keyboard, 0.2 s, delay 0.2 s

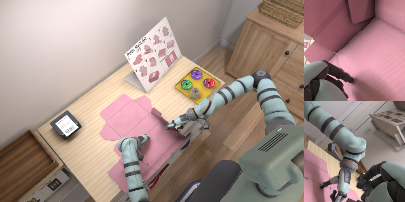R 89 977 457, -39 91 -11, -88 -41 -23, 29, tips 13 11 90, 13 68 91, 5 37 63. L -62 1120 432, 1 100 1, -56 1 -83, 59, tips 13 11 102, 13 -86 105, 6 -36 63. Base. Camera 1131, -1 84 54, 100 2 0

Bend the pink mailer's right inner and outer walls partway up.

L> x15
